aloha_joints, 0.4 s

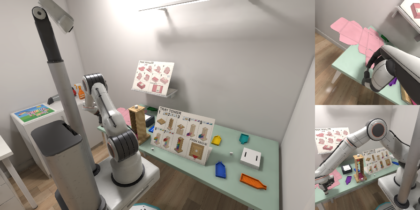R joints -79 42 90 -66 55 93, 303 629 846, 0 1 -100, 99 12 0, 3, tips 25 48 154, 26 82 156, 9 62 95, -14 58 85, -30 58 77. Torso joints 527. Base. Camera -230 -496 1561, 66 62 -42, 66 -75 -5
[-1.380, 0.737, 1.565, -1.147, 0.967, 1.624, 0.02, 0.025, 0.048, 0.154, 0.026, 0.082, 0.156, 0.009, 0.062, 0.095, -0.014, 0.058, 0.085, -0.030, 0.058, 0.077, 0.527, 0.000, 0.000, 0.000]

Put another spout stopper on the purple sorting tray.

[-1.380, 0.758, 1.488, -1.111, 1.229, 1.673, 0.00, 0.025, 0.054, 0.152, 0.027, 0.077, 0.154, 0.009, 0.062, 0.090, -0.015, 0.059, 0.081, -0.030, 0.059, 0.073, 0.527, 0.000, 0.000, 0.000]
